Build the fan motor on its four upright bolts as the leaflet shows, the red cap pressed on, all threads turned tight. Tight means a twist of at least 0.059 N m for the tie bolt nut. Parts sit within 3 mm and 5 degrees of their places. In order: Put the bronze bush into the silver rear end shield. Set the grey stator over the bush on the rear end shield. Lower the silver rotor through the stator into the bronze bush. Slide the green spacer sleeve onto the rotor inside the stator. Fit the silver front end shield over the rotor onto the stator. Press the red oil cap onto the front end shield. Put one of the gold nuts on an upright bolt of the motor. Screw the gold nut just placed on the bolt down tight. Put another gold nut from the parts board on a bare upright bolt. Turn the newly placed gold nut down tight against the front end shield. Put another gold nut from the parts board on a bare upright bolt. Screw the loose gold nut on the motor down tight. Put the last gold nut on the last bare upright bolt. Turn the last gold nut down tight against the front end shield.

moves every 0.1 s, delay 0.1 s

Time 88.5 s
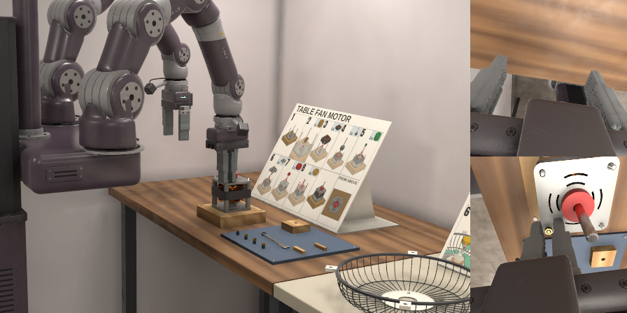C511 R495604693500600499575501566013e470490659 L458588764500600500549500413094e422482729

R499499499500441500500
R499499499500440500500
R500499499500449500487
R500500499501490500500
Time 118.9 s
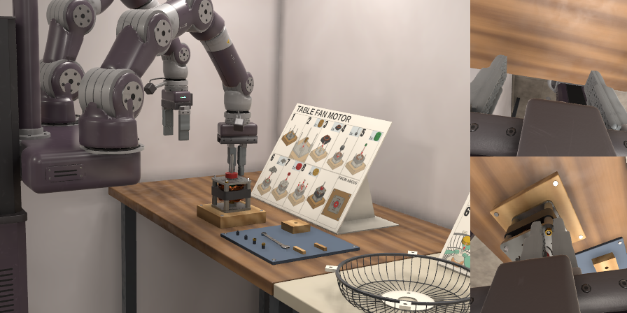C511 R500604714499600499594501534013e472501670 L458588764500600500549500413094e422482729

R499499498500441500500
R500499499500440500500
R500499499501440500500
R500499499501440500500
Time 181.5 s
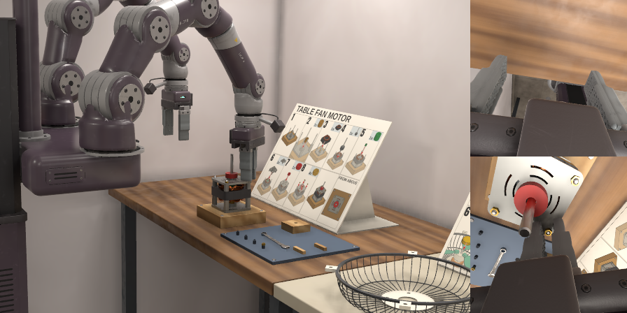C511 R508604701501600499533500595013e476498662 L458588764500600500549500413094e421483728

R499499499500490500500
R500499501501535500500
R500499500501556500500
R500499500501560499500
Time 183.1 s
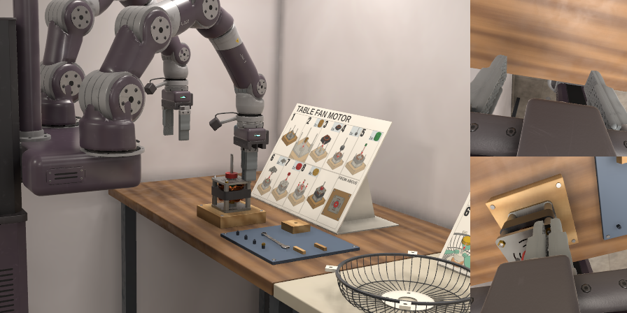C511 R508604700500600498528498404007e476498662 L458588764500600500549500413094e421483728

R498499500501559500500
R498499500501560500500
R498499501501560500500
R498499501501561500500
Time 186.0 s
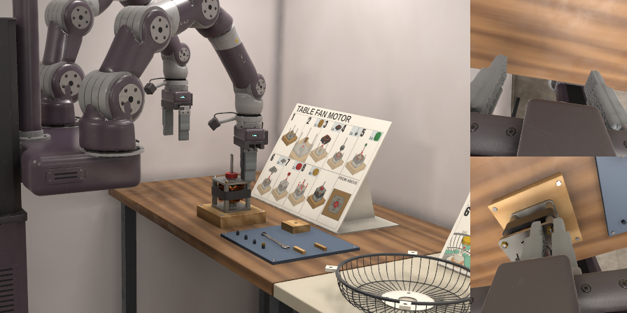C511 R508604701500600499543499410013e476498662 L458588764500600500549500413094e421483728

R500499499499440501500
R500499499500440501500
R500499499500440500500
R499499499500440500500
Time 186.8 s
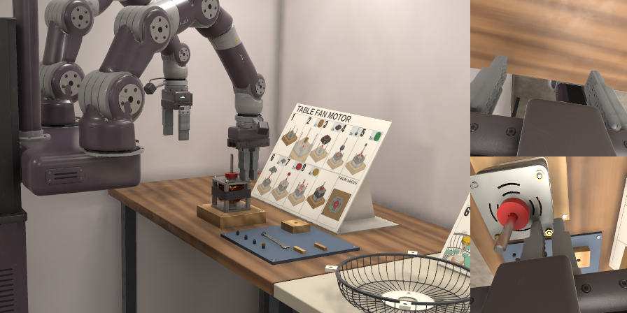C511 R508604701500600499578500562013e476498662 L458588764500600500549500413094e421483728

R500499499500440500500
R499499499500440500500
R499499499500448500487
R500499499500491500500
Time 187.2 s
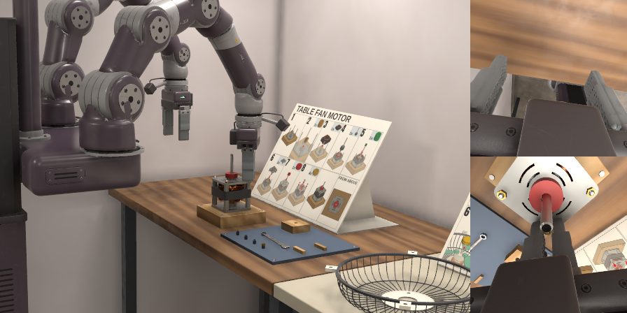C511 R508604701501600499501501600013e476498662 L458588764500600500549500413094e421483728

R500499500501535500500
R500499500501556499500
R500499500501561499500
R500499500501561499500
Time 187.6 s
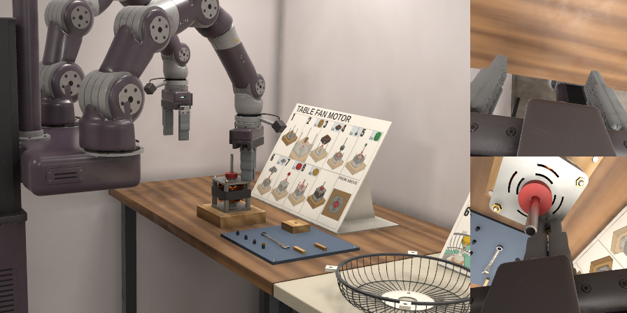C511 R508604700501600499547501588007e476498662 L458588764500600500549500413094e421483728

R500499500501561500500
R500499499501561500500
R500499499501560500500
R499499499500560500500
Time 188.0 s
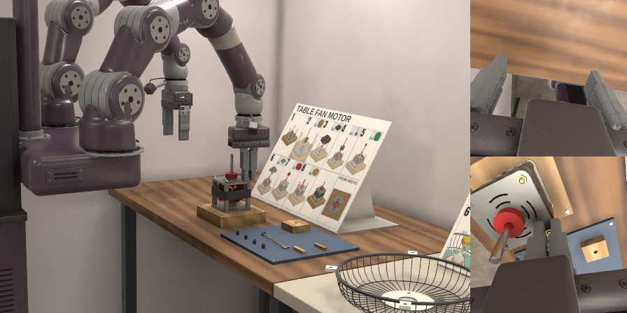C511 R508604701501600499599500517007e476498662 L458588764500600500549500413094e421483728

R499499499500559500500
R499499499501560500500
R499499499501561499500
R498499499501560500500
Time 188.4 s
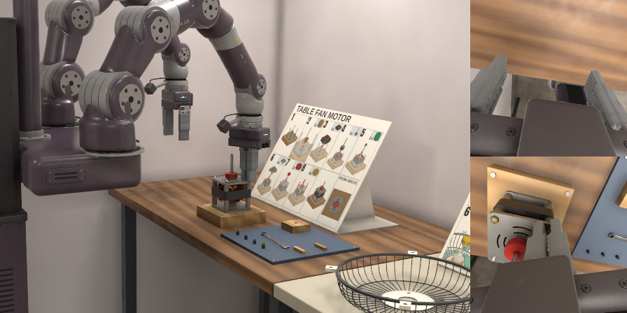C511 R508604700500600498582499442007e476498662 L458588764500600500549500413094e421483728

R498499499501559500500
R498499500501559500500
R498499500500560500500
R498499500501560500500
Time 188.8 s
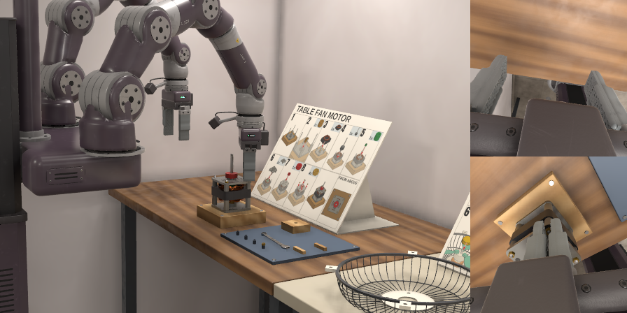C511 R508604700500600498495498400007e476498662 L458588764500600500549500413094e421483728

R498499500501560500500
R498499501501560500500
R498499501501560500500
R498499501501560500500
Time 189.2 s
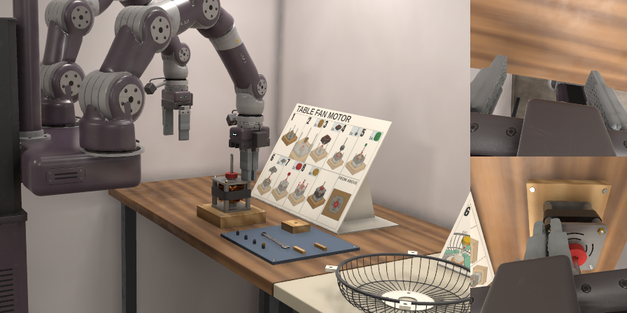C511 R508604700499600499419499442007e476498662 L458588764500600500549500413094e421483728

R499499501501560500500
R499499501501560499500
R499499501501556499500
R499499501501535499500
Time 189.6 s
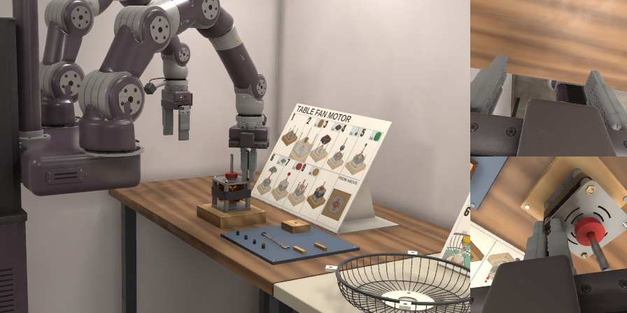C511 R508604700500600499404500527007e476498662 L458588764500600500549500413094e421483728

R499499501501513500500
hold
hold
R499499500500500500500
hold
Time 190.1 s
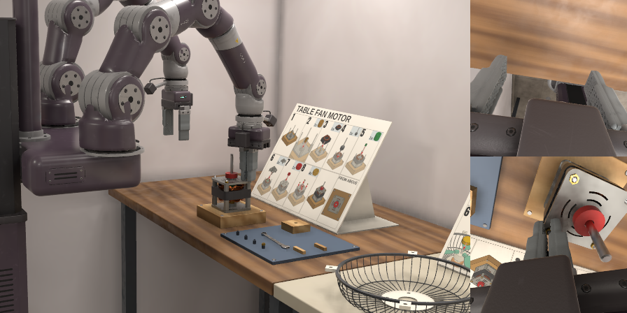C511 R508604700500600499412500547007e476498662 L458588764500600500549500413094e421483728

hold
hold
R499499501501474500510
R499499501501449500506
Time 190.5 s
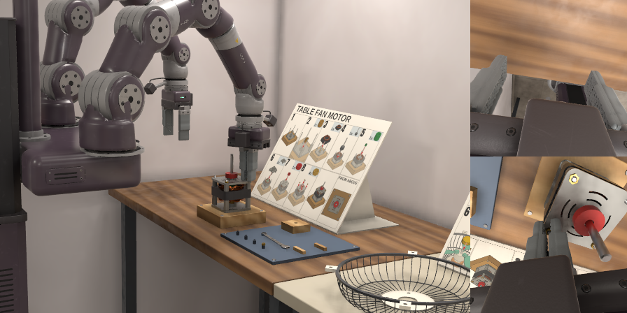C511 R508604700500600499410500544007e476498662 L458588764500600500549500413094e421483728

R499499501500439500500
R500499500500440500500
R500499499500439501500
R500499498500440501500
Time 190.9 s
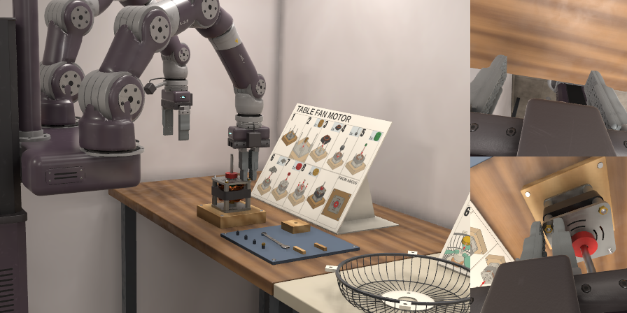C511 R508604701500600500409500457013e476498662 L458588764500600500549500413094e421483728

R499499498500440500500
R499499499499441500500
R499499499499440500500
R500499499500440500500
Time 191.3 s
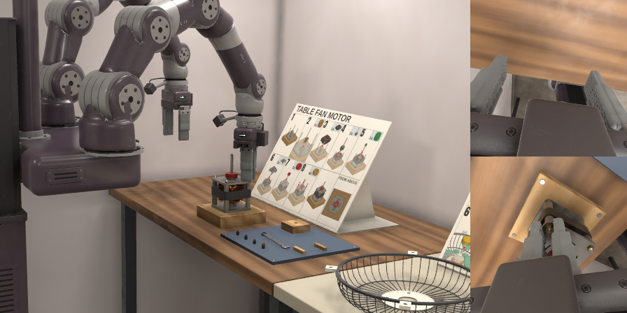C511 R508604701499600499477498403013e476498662 L458588764500600500549500413094e421483728

R500499499500440500500
R500499499499441500500
R499499499499441500500
R499500499499440501500
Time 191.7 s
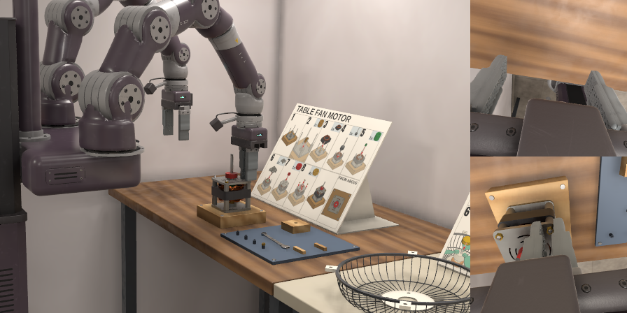C511 R508604701500600498553499415013e476498662 L458588764500600500549500413094e421483728

R500500499500440501500
R500499499500441500500
R500499498500440500500
R499499498500440500500
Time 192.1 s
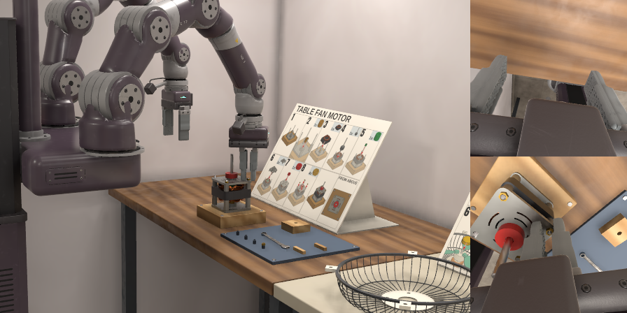C511 R508604701500600499599500488013e476498662 L458588764500600500549500413094e421483728

R499499499500440500500
R500499499499440500500
R500499499499439500500
R499499499500441500500
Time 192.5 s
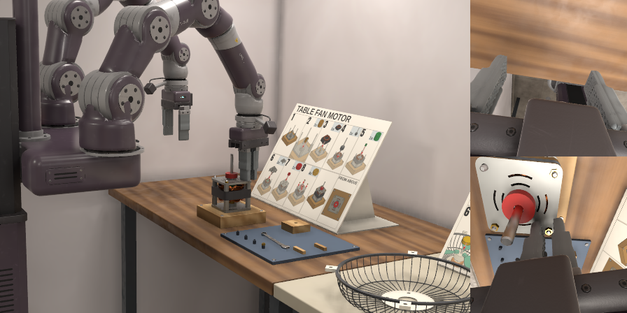C511 R508604701500600499571501571013e476498662 L458588764500600500549500413094e421483728

R499499499500441500500
R500499499500449500487
R500499499500490500500
R500499501501535499500
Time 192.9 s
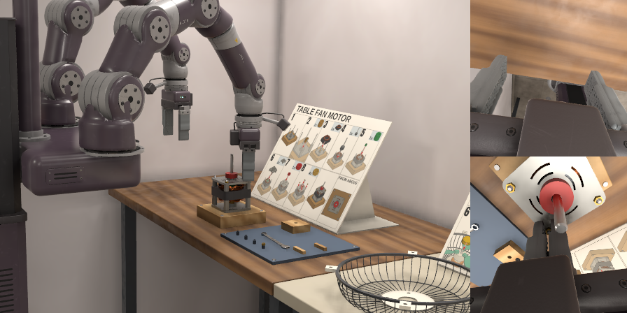C511 R508604700500600499492501600007e476498662 L458588764500600500549500413094e421483728

R500499500501556499500
R500499500501560500500
R500499500501560500500
R500499500501559500500
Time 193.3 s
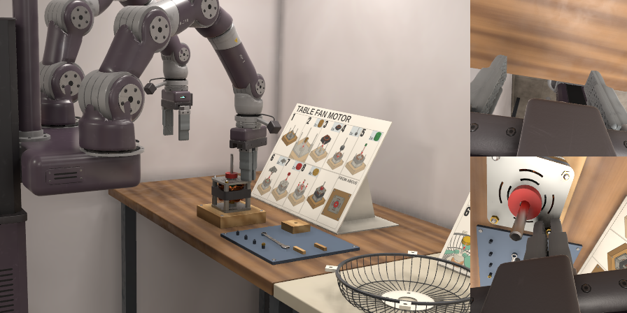C511 R508604700501600499558501581007e476498662 L458588764500600500549500413094e421483728

R500499499501560499500
R500499499500561499500
R499499499500560500500
R499499499501559500500
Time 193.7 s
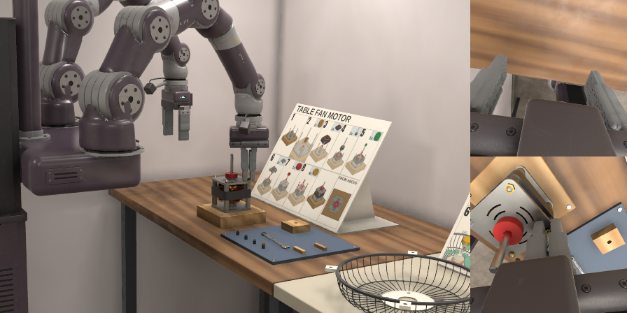C511 R508604701501600498600499505007e476498662 L458588764500600500549500413094e421483728

R499499499501560500500
R499499499501560500500
R498499499501559499500
R498499500500559500500
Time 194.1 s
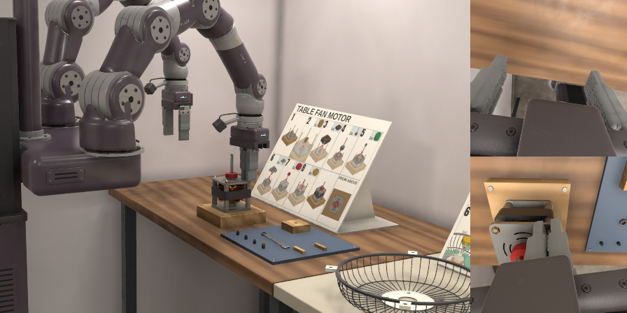C511 R508604700500600498557499418007e476498662 L458588764500600500549500413094e421483728

R498499500500559500500
R498499500501560500500
R498499500501560500500
R498499500501559500500
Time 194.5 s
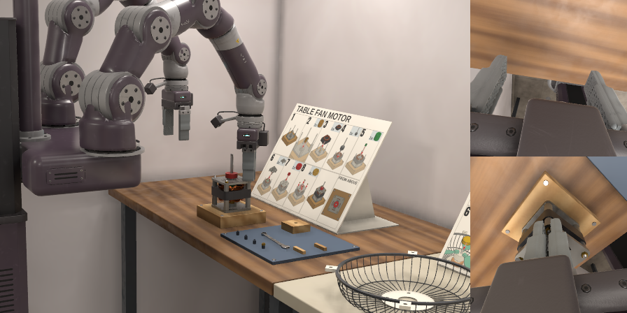C511 R508604700499600498471498404007e476499662 L458588764500600500549500413094e421483728

R498499501501559500500
R498499501501559500500
R498499501501560499500
R499499501501560499500
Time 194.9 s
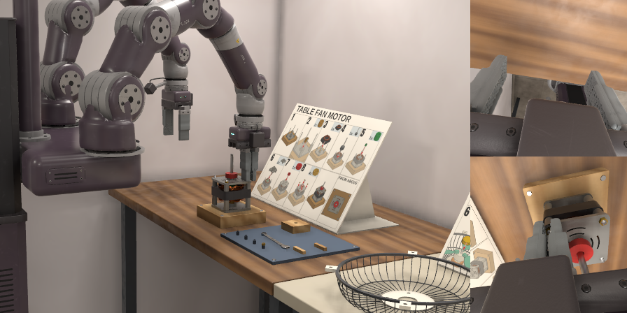C511 R508604700499600499412499452007e476498662 L458588764500600500549500413094e421483728

R499499501501560500500
R499499501501556500500
R499499501501534499500
R499499501501513499500
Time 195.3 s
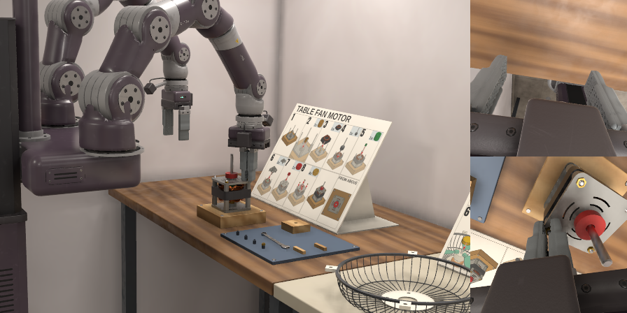C511 R508604700500600499409500542007e476498662 L458588764500600500549500413094e421483728

R499499501501502500500
hold
hold
R499499500500500500500
hold
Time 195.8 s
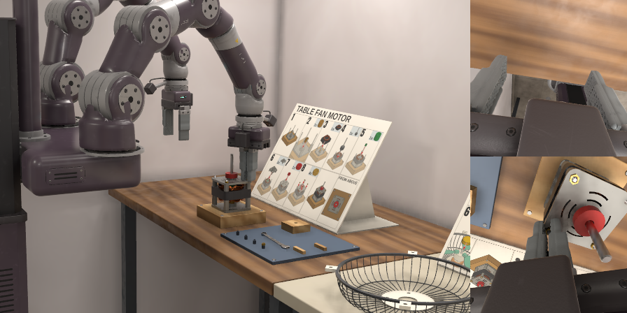C511 R508604700500600499412500547007e476498662 L458588764500600500549500413094e421483728

hold
hold
R499499500501474500510
R499499501501449500506
R499499501500439500500
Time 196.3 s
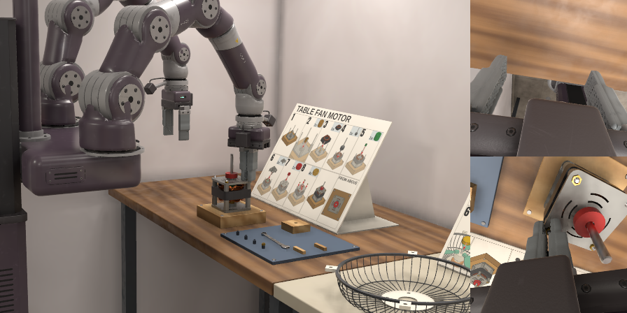C511 R508604700500600499406500535012e476498662 L458588764500600500549500413094e421483728

R500499500500439500500
R500499499500440501500
R500499498499441500500
R499499499500439500500
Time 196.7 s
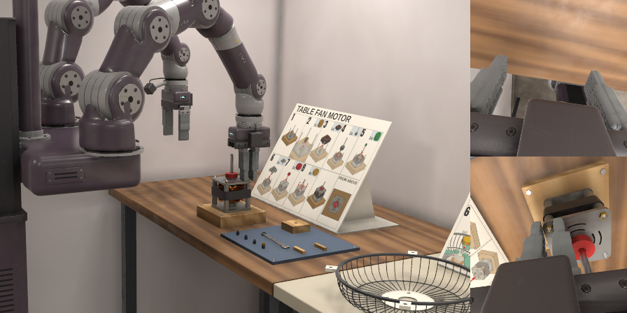C511 R508604701499600499415499448013e476498662 L458588764500600500549500413094e421483728

R499499499500440501500
R500499499499441500500
R500499499500440500500
R499499499500441500500
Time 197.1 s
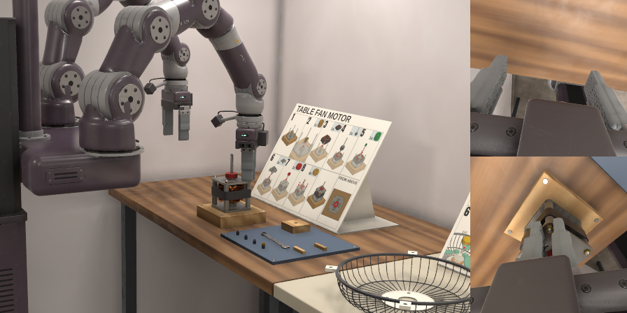C511 R508604701500600499488499401013e476498662 L458588764500600500549500413094e421483728

R499499498499441500500
R500499498499440500500
R500499499500440500500
R500499499500441500500
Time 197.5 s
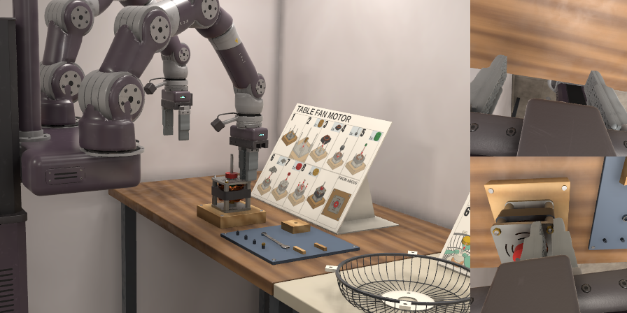C511 R508604701500600498571499429013e476498662 L458588764500600500549500413094e421483728

R499499499499440500500
R499499499499441500500
R500499499499440500500
R500499499500440500500
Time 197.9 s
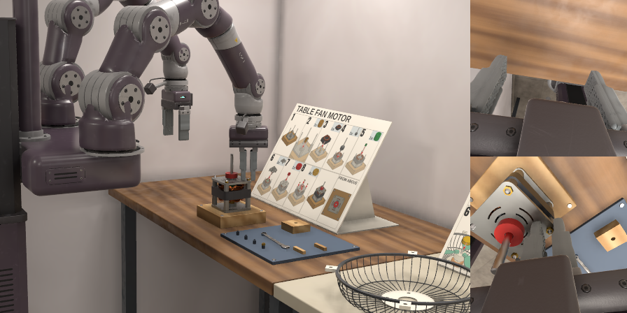C511 R508604701501600498599499510013e476498662 L458588764500600500549500413094e421483728

R499500499500441501500
R499499499500440500500
R500499499500439500500
R500499499499440500500
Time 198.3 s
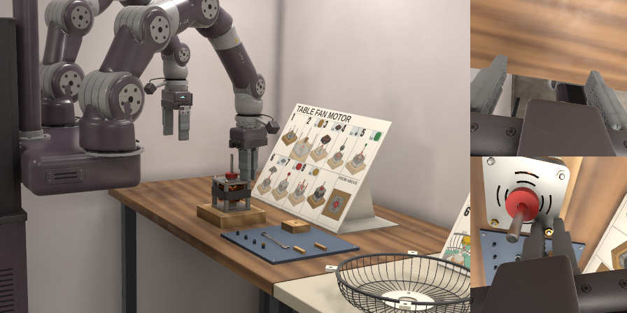C511 R508604701501600499554500584013e476498662 L458588764500600500549500413094e421483728

R500499499499448500487
R499499499500489500500
R500499501501533499500
R500499500501553499500
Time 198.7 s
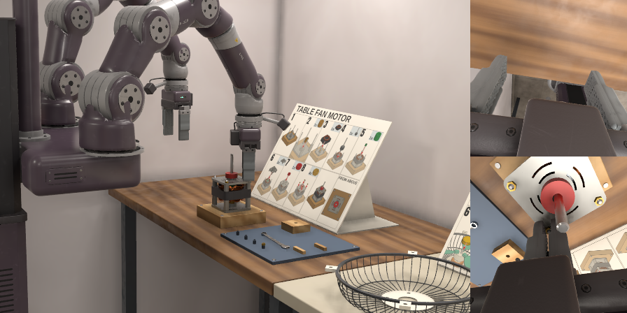C511 R508604700500600499491501600007e476498662 L458588764500600500549500413094e421483728

R500499500501557500500
R500499500501558500500
R500499500501557499500
R500499500501557499500
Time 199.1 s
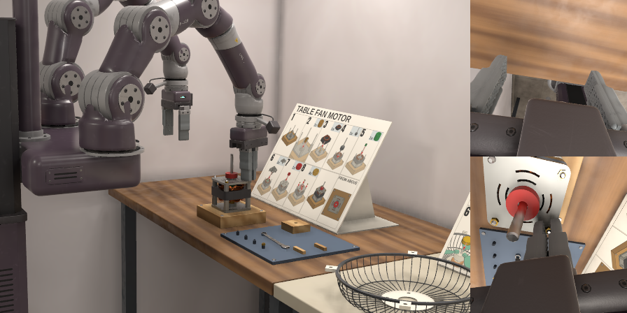C511 R508604700500600499570501571007e476498662 L458588764500600500549500413094e421483728

R499499500501557500500
R499499500501557500500
R499499500501557500500
R499499500501557500500
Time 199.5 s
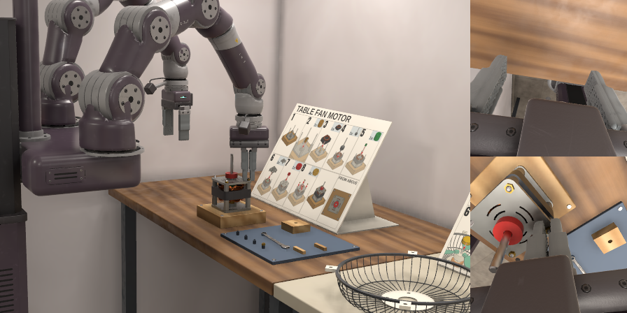C511 R508604700500600498600499493007e476498662 L458588764500600500549500413094e421483728

R499499500501556500500
R499499500500557500500
R499499500500556500500
R499499500501557499500
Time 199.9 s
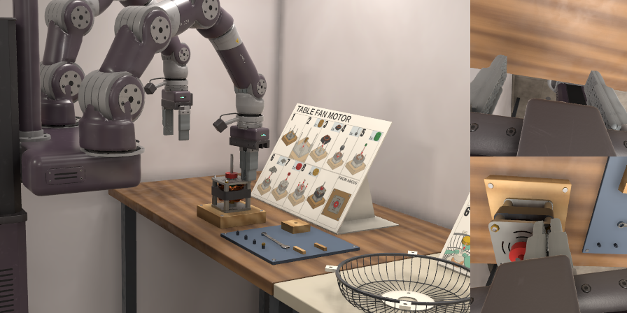C511 R508604700500600498569499428007e476499662 L458588764500600500549500413094e421483728

R498499500501557499500
R498499500501557500500
R498499500501557500500
R498499500501557500500
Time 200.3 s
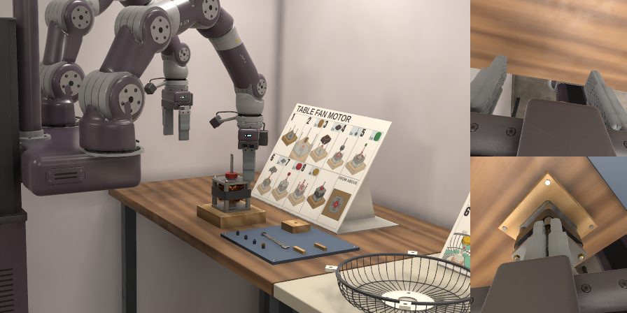C511 R508604700499600498480498402007e476498662 L458588764500600500549500413094e421483728

R498499501501556500500
R498499501501557500500
R499499501501553500500
R499499501501532500500
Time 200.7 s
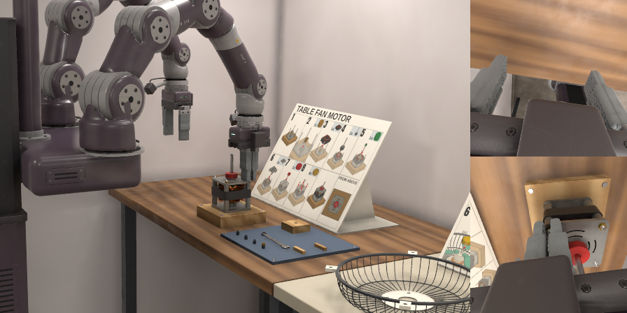C511 R508604700499600499413499451007e476498662 L458588764500600500549500413094e421483728

R499499501501511500500
hold
hold
R499499501500507500500
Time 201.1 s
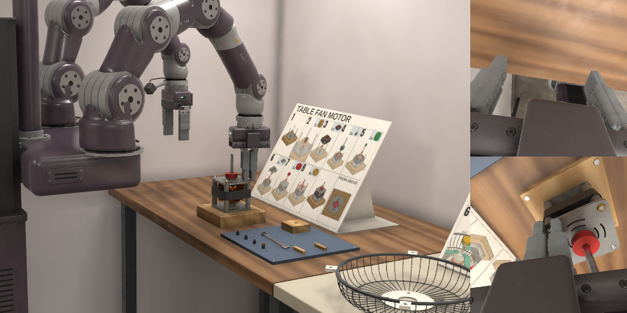C511 R508604700499600499403499477007e476498662 L458588764500600500549500413094e421483728

R499499501500512500500
R499499501501509500500
hold
hold
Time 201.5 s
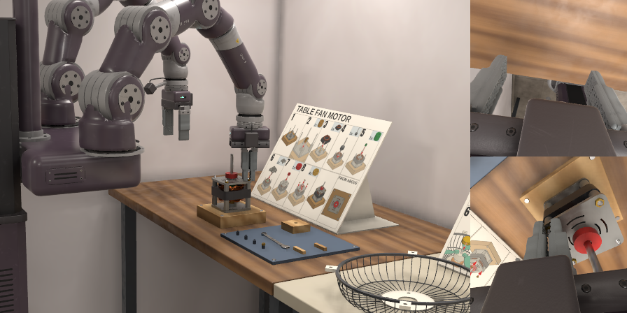C511 R508604700499600499401499489007e476498662 L458588764500600500549500413094e421483728

R499499500500500500500
hold
hold
hold
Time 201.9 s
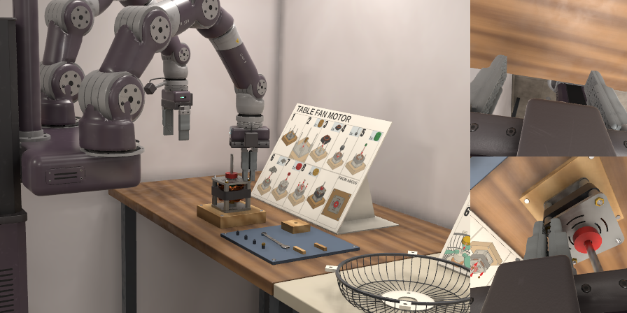C511 R508604700499600499401499489007e476498662 L458588764500600500549500413094e421483728

R499499500501500500510
R499499500501500500506
hold
hold
hold
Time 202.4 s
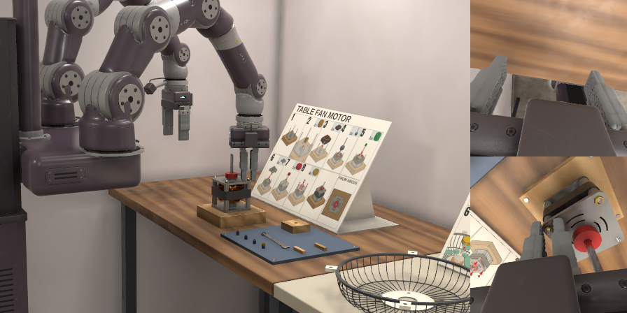C511 R508604701499600499401499490013e476498662 L458588764500600500549500413094e421483728

hold
R500487499500499500500
R499477498500497500500
R500481492500488500500
R502492483500477500505
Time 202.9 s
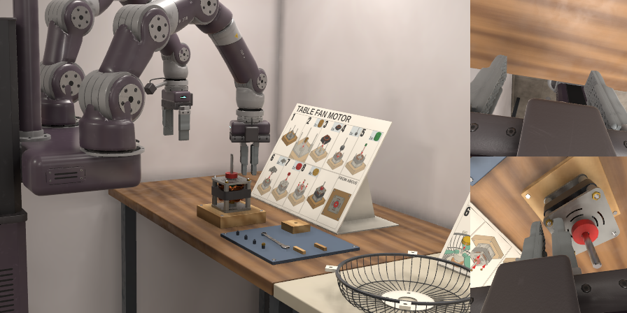C511 R508600700499600499401499488013e475495660 L458588764500600500549500413094e421483728

R504503468500467500500
R506510455500460500500
R507514448500458500500
R506517446500459500500
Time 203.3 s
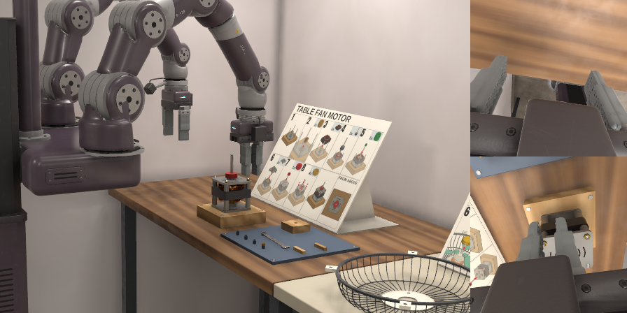C511 R510600688499600500416499445018e476492654 L458588764500600500549500413094e421483728

R506519447499461500500
R506519447499461499500
R506520447499461499500
R506521447499460500500
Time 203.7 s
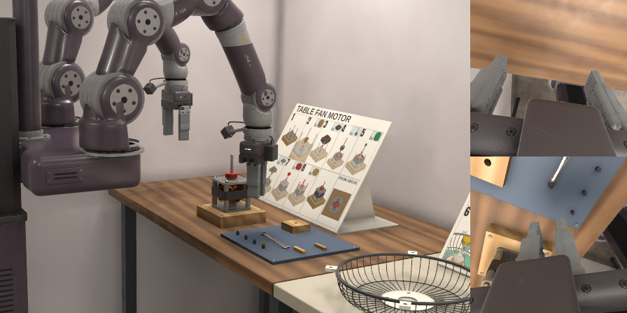C511 R512607668499600500456500410018e481492644 L458588764500600500549500413094e421483728

R506522449499458500500
R506522451499457499500
R504518463498463499500
R503514477498470500500
